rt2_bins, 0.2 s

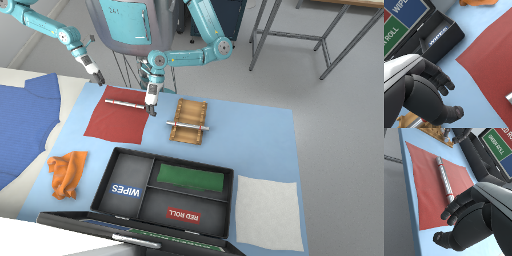R 293 -145 908, 2 2 -100, 71 71 3, 24, tips 15 27 125, 21 66 125, 4 66 125. L 425 165 928, 0 0 -100, -100 2 0, 32, tips 15 -24 124, 21 -70 125, 4 -70 126. Base. Camera 894 385 1683, -46 -4 -89, -14 99 3

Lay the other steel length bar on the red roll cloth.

0 128 128 128 128 128 128 190 128 128 128 128 128 128 128 128 128 134 153 128 128 128 128 169 128 129 128 128 128 128 128 128 128 128 128 128
